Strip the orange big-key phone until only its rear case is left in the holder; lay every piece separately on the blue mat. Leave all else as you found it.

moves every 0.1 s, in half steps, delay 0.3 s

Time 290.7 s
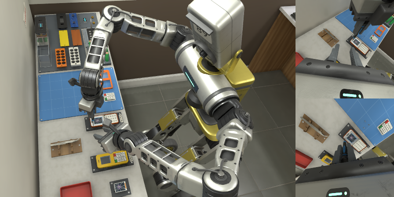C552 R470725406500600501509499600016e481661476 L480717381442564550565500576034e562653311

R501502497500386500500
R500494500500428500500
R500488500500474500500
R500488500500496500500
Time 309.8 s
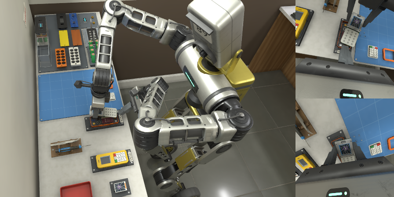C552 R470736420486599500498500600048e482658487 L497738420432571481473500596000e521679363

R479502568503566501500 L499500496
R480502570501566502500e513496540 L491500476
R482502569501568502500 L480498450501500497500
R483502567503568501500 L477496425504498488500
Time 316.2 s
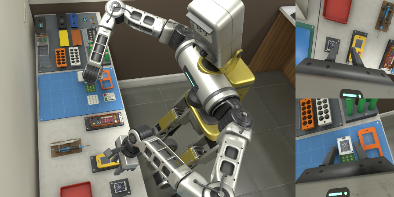C552 R456745473483578560596500527056e484667501 L497729353467594490472500596040e564666307

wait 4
R500510500
R500518500498498501500
R500514500
hold
hold
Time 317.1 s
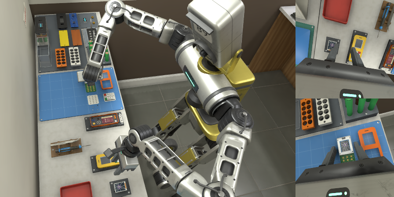C552 R456746474483579560596500527056e484667501 L497729353467594490472500596040e564666307

R500500500500500500489
hold
hold
hold
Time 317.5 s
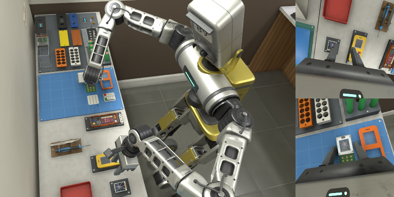C552 R456747474482579559596500528056e484668501 L497729353467594490472500596040e564666307

R500500500500500500496
hold
R500498500
R500488500
R500480500
R500484500
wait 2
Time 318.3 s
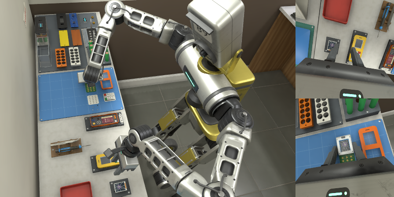C552 R456746474482579559596500528048e484667502 L497729353467594490472500596040e564666307

hold
hold
R493496481485500495500
R487490460468500489500
R480482443454500486500
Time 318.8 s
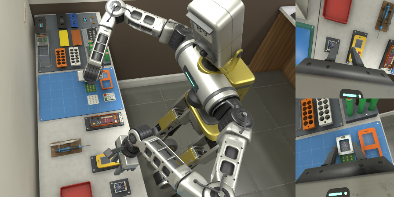C552 R456744474482579559596500528048e484667502 L497729353467594490472500596040e564666307

R477480434444500483500
R477482434439500481500
R478488442437500481500
R480494454437500481500
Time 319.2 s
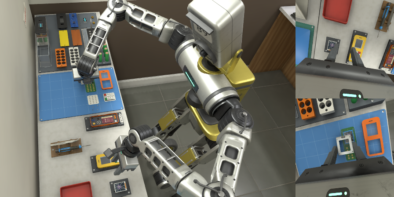C552 R452741462491595531596500528048e486666507 L497729353467594491472500596040e564666307

R483498466437500481500
R483500472437500481500
R482500477439500481500
R486498486443500481500
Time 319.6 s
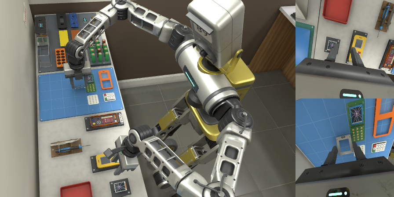C552 R448739453503600491596500528048e489670513 L497729353467594491472500596040e564666307

R488496496447500484500
R491496505452500486500
R494500513454500488500
R497502514456500487500
